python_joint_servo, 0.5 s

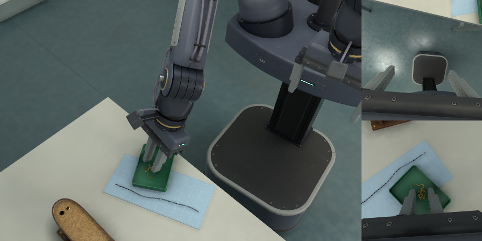R joints -19 56 -12 83 -40 31 59, 620 -115 877, 37 -10 -92, -27 -96 0, 24. L joints -21 17 -1 97 -19 74 27, 422 143 1092, 0 0 -100, 0 -100 0, 110. Torso joints 536. Camera 934 196 1598, -49 -36 -79, -60 80 1
right.servo_j([-0.337, 0.975, -0.203, 1.447, -0.703, 0.547, 1.025])
right.gripper.move(0.024)
left.servo_j([-0.374, 0.298, -0.024, 1.696, -0.335, 1.288, 0.468])
left.gripper.move(0.110)
torso.move(0.536)

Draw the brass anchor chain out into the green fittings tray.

right.servo_j([-0.335, 0.826, -0.115, 1.418, -0.673, 0.734, 0.941])
right.gripper.move(0.072)
